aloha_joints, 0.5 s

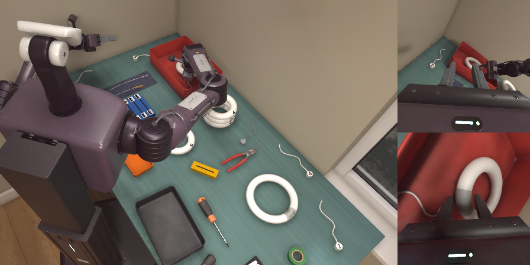R joints 82 26 -100 56 -46 -8 -153, 728 -177 42, 48 11 -87, 87 2 49, 43. L joints 18 30 0 110 -54 -22 -99, 618 157 248, 76 -57 -31, -39 -79 47, 33. Torso joints 694. Base. Camera -386 -398 1134, 58 7 -81, 23 -97 8
[0.319, 0.530, -0.008, 1.919, -0.951, -0.387, -1.723, 0.30, 1.432, 0.459, -1.751, 0.985, -0.802, -0.131, -2.677, 0.40, 0.694, 0.000, 0.000, 0.000]

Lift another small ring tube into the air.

[0.318, 0.530, -0.007, 1.920, -0.950, -0.387, -1.723, 0.30, 1.505, 0.519, -1.725, 1.096, -0.886, -0.147, -2.635, 0.40, 0.694, 0.000, 0.000, 0.000]
